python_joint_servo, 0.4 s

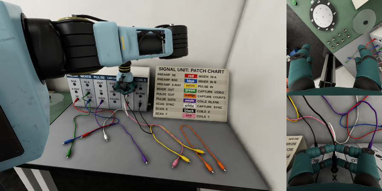R joints 75 89 -91 102 -93 74 139, 396 -467 142, 0 1 -100, 58 82 0, 0, tips 19 -5 108, 19 6 109, -19 11 107, -19 -11 107. L joints 125 16 -125 70 -50 83 -32, 547 106 362, 0 0 -100, 29 -96 0, 112, tips 19 66 131, 19 -66 131, -19 -66 131, -19 66 131. Torso joints 771. Base. Camera -256 -199 520, 76 -44 -48, -49 -87 3
right.servo_j([1.303, 1.546, -1.591, 1.776, -1.632, 1.289, 2.423])
right.gripper.move(0.000)
right.move_thumb(0.019, -0.005, 0.108)
right.move_index(0.019, 0.006, 0.109)
right.move_middle(-0.019, 0.011, 0.107)
right.move_ring(-0.019, -0.011, 0.107)
left.servo_j([2.184, 0.279, -2.174, 1.214, -0.875, 1.451, -0.565])
left.gripper.move(0.112)
left.move_thumb(0.019, 0.066, 0.131)
left.move_index(0.019, -0.066, 0.131)
left.move_middle(-0.019, -0.066, 0.131)
left.move_ring(-0.019, 0.066, 0.131)
torso.move(0.771)
base.move(0.000, 0.000, 0.000)

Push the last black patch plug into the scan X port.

right.servo_j([1.305, 1.536, -1.587, 1.756, -1.627, 1.295, 2.413])
right.move_thumb(0.019, 0.006, 0.099)
right.move_index(0.019, -0.010, 0.093)
right.move_middle(-0.019, -0.004, 0.095)
right.move_ring(-0.019, 0.005, 0.095)
left.servo_j([2.181, 0.275, -2.174, 1.208, -0.875, 1.452, -0.567])
